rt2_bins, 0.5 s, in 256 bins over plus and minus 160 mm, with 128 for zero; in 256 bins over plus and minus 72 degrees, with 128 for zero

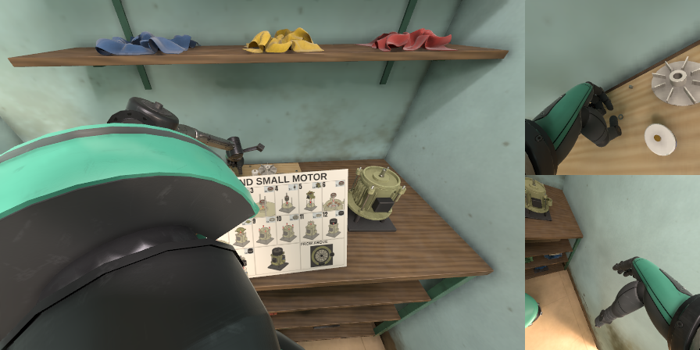R 259 -376 481, 0 0 -100, 99 14 0, 96, tips 15 -12 123, 21 106 124, 4 106 125, -13 107 122, -28 104 102. L 344 728 33, 1 1 -100, -35 -94 -2, 4, tips 18 -32 106, 18 -59 107, 6 -44 74, -10 -40 65, -21 -39 59. Base. Head 57 39. Camera 50 72 586, 42 65 -63, 84 -55 -1

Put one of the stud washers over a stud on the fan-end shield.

0 128 128 128 128 128 128 0 128 128 128 128 128 128 128 128 128 128 128 128 128 128 128 128 127 108 129 128 128 241 127 133 130 127 123 131 127 128 130 128 128 130 128 128 129 128 128 128 128 128
